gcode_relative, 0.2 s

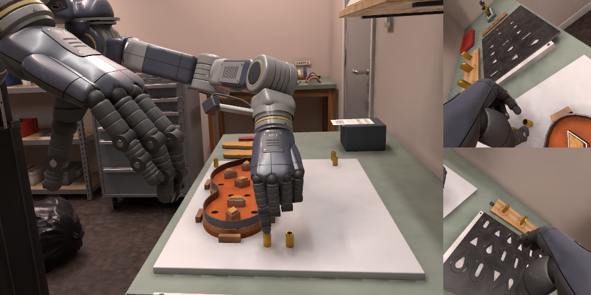R 418 -443 215, 0 0 -100, 100 0 0, 96, tips 15 -12 123, 21 106 124, 4 106 125, -13 107 122, -28 104 102. L 525 -167 56, 0 0 -100, -10 99 0, 11, tips 15 -28 124, 15 -66 125, 7 -43 74, -10 -41 66, -21 -39 60. Base. Camera 593 -780 331, -20 95 -24, 98 20 -6

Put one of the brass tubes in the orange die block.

T2 G91 G1 X0.1 Y-0.3 Z-9.9 A0.0 B0.0 C0.0 S11.5
